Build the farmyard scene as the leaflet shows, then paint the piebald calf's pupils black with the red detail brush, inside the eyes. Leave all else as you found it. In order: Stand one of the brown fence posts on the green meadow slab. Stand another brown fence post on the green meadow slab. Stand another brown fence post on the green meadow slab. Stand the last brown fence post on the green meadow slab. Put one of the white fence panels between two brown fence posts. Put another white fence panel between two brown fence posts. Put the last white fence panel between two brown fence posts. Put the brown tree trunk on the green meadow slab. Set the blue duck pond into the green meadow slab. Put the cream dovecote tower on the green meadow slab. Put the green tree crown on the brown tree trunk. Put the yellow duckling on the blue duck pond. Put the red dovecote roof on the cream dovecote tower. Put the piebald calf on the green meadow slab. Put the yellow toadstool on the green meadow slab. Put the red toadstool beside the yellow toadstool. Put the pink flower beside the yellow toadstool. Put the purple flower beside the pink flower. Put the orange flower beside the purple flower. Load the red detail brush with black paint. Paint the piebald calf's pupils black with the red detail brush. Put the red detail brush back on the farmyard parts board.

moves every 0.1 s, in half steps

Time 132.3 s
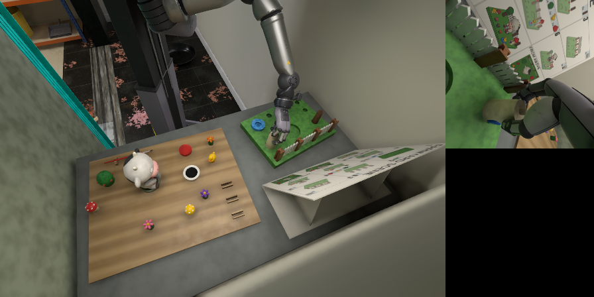C558 R551655360469595492518498402031t513516605i520560605m506559605r491536547e523561426

R499500502t500508499i500496500m499496499
Rt501500500i500499500m500499500
Rt500498500i500501500m500501500
Rt500497500i500503500m500503500
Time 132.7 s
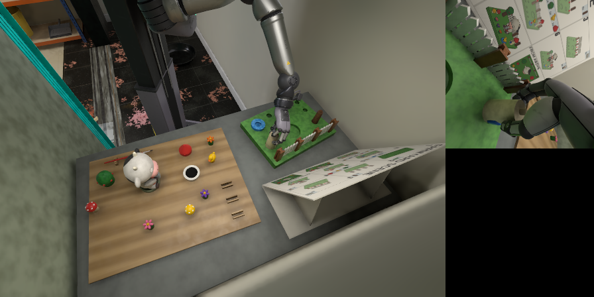C558 R551655360469595492518498402035t513514605i520561606m506561606r491536547e523561426

Rt500497500i500504500m500504500
R498498503t500493500i500508500m500508500r500499502
Rt500495500i500507500m500508500r500499504
Rr500498505
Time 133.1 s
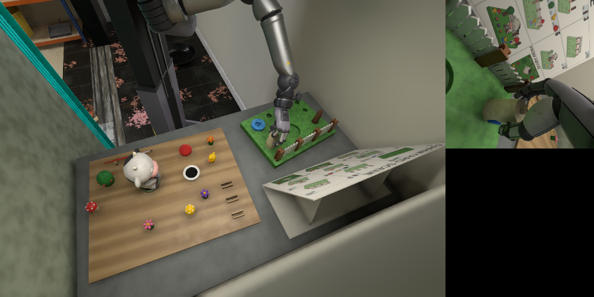C558 R551655360469595492518498402048t512508605i520569606m506569606r492535550e523561426

Rr500499505
Rr500499504
hold
hold
R494454498t500492500i500509500m500509500r500500501
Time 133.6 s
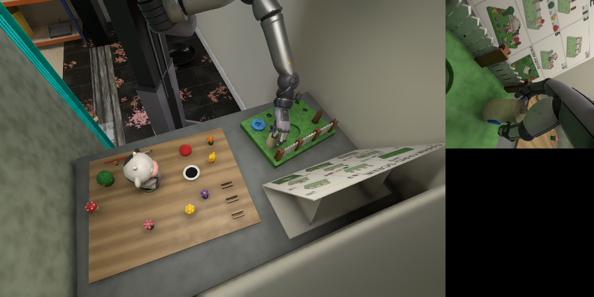C558 R551655360469595492518498402050t512508605i520570606m506571606r492533555e523561426

R485414494501502498500t500491500
R454400478501504496500
R422414464499506494500
R400430451499506494500
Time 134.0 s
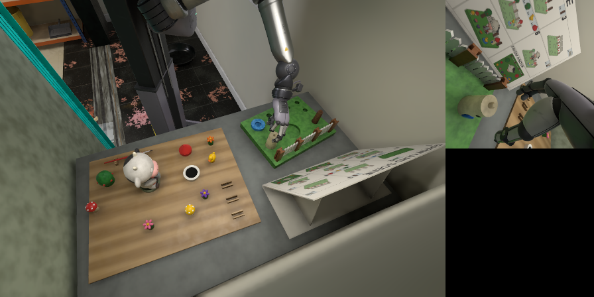C558 R544641357470595493517498401067t512499605i520579606m506579606r492533555e519548427

R393438446500508493500
R391440446500508493500
R391440446500508493500
R389442448499508494500
